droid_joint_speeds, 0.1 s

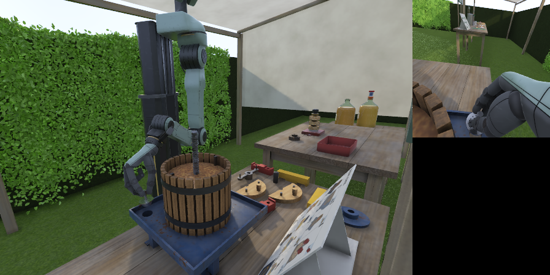R joints 96 -5 124 -5 -74 48, 45 -491 177, 33 -33 -88, -71 -70 0, 5, tips 19 42 148, 31 65 150, 8 67 150, -14 52 67. Torso joints 594. Base. Camera 412 -1020 519, -25 93 -26, 97 25 -3

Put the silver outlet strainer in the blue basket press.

[-0.24, 0.05, -0.08, -0.45, -0.08, 0.02, 1.00, 0.000, 0.000, 0.000, 0.000, 0.000, 0.000, 0.000, 0.000, 0.000, 0.000, 0.000, 0.000, 0.000, 0.000, 0.000, 0.00]
